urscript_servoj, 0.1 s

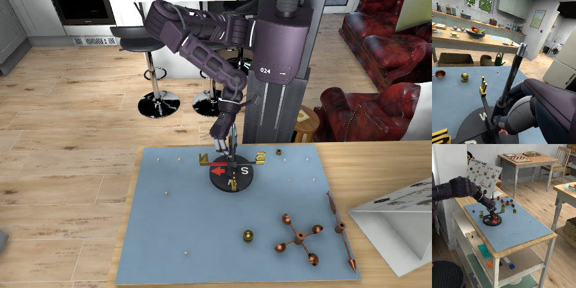R joints 120 32 -125 128 49 -65 144, 493 -49 117, 22 37 -90, 90 -44 4, 7, tips 13 29 104, 21 50 106, 5 46 104, -8 36 47, -18 35 43. Torso joints 647. Base. Camera 988 86 721, -63 -23 -74, -33 94 -1
servoj([2.0940, 0.5629, -2.1881, 2.2348, 0.8569, -1.1411, 2.5074])
rq_move(233)
set_thumb([0.013, 0.029, 0.104])
set_index([0.021, 0.050, 0.106])
set_middle([0.005, 0.046, 0.104])
set_ring([-0.008, 0.036, 0.047])
set_little([-0.018, 0.035, 0.043])
set_torso([0.647])
set_base([0.000, 0.000, 0.0000])

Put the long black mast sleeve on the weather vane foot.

servoj([2.0917, 0.5602, -2.1860, 2.2312, 0.8560, -1.1346, 2.5018])
rq_move(226)
set_thumb([0.013, 0.027, 0.104])
set_index([0.021, 0.052, 0.106])
set_middle([0.005, 0.049, 0.104])
set_ring([-0.009, 0.036, 0.047])
set_little([-0.018, 0.036, 0.043])
set_base([0.000, 0.000, -0.0004])
